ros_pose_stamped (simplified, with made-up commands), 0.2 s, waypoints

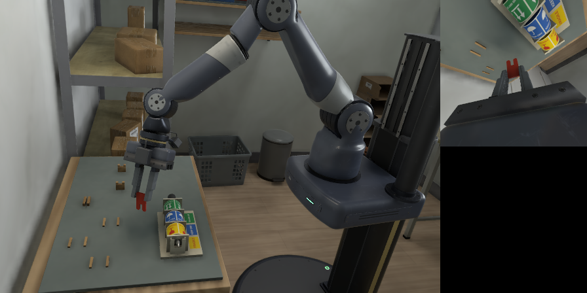R 614 25 133, 24 33 -91, -80 60 1, 24. Base. Camera 698 764 625, -31 -85 -43, -95 30 9
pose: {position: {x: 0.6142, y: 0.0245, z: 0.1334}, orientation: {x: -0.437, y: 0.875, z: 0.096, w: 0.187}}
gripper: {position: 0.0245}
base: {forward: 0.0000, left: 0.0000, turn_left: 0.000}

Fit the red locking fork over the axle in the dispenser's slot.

pose: {position: {x: 0.5899, y: 0.0546, z: 0.1366}, orientation: {x: -0.504, y: 0.838, z: 0.110, w: 0.178}}
gripper: {position: 0.0001}
